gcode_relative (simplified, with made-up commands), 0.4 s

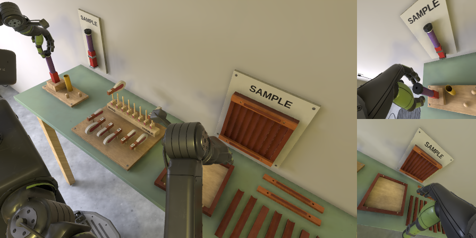R 401 -335 258, 1 -1 -100, 100 0 1, 96, tips 15 -12 123, 21 106 124, 4 106 125, -13 107 122, -28 104 102. L 324 532 205, 0 0 -100, -74 -67 1, 39, tips 15 -20 124, 24 -74 125, 7 -74 125, -10 -41 65, -22 -40 58. Base. Camera 83 -521 772, 53 48 -70, 74 -67 9

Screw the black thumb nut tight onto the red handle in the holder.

T1 G91 G1 X0.3 Y-0.2 Z-0.2
T2 G91 G1 X0.8 Y2.3 Z-0.7 A0.0 B0.6 C44.0 S39.5
T2 M100 (ring) 0.0 1.0 0.6
T2 M100 (little) -0.2 0.1 1.5
